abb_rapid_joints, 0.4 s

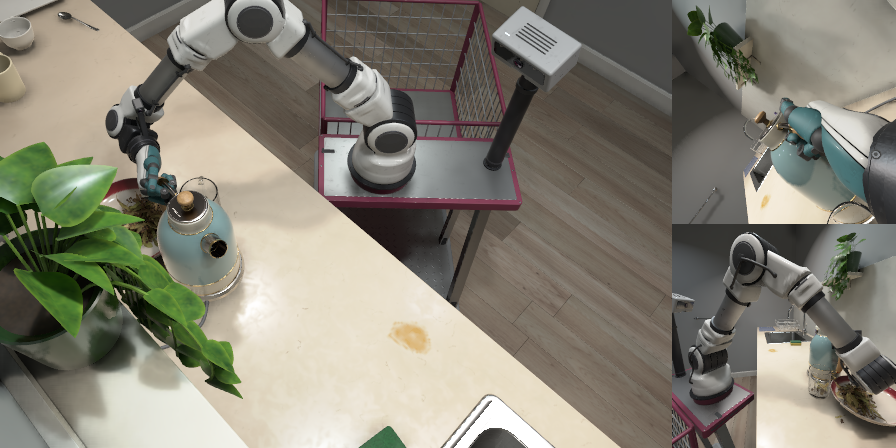R joints 88 38 9 100 70 103 -52, 532 -517 207, 36 93 -2, 93 -35 7, 0, tips 54 100 78, 23 46 76, 6 35 57, -12 45 64. Camera 1175 -284 1099, -54 5 -84, 1 100 5
MoveAbsJ [88.4,37.8,9.1,100.0,69.8,102.8,-52.5], vmax, fine, tool0;
g_MoveTo 0.0;
Set_thumb [54.0,99.8,77.5];
Set_index [23.1,45.7,76.5];
Set_middle [6.2,35.2,57.4];
Set_ring [-11.7,44.7,63.6];

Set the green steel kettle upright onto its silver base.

MoveAbsJ [88.6,39.0,9.5,100.2,70.3,103.4,-54.3], vmax, fine, tool0;
Set_thumb [54.5,99.7,77.6];
Set_index [22.5,45.5,72.3];
Set_middle [4.9,38.7,54.7];
Set_ring [-11.8,45.9,62.1];
